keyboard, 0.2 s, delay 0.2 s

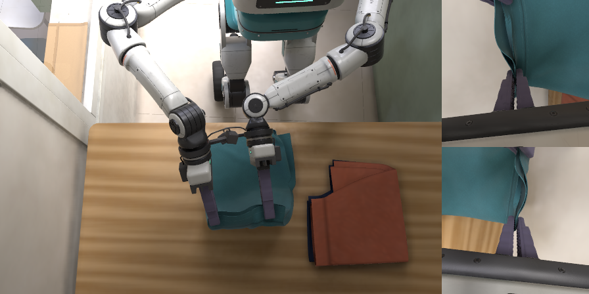R -15 939 70, 21 65 -73, 4 -75 -66, 7. L 117 942 81, 13 26 -96, -2 97 26, 5. Base. Camera 1193, 0 97 25, 100 0 0

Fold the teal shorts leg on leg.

R> d6 r1 s2 q1 L> d6 s1 x1 B 0 0 -0.9
